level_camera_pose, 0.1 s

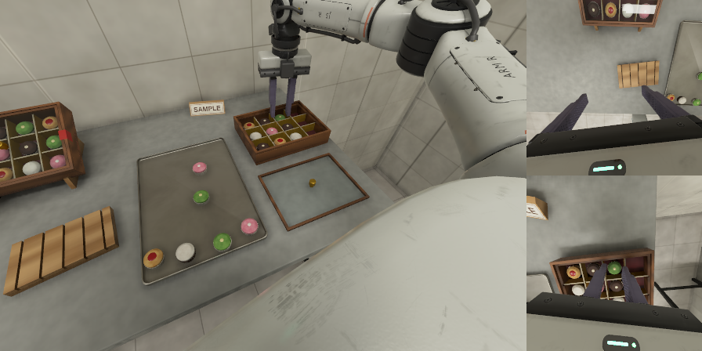R 52 364 574, -1 100 0, 99 0 15, 37. L -469 208 109, 0 100 0, 83 0 55, 128. Head -33 49. Camera 410, 0 76 65, 100 0 0
R513591394499600500599500515037 L383552277500600500583500555128 E500500

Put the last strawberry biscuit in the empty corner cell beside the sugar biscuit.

R513590393 L383552277500600500584500555128
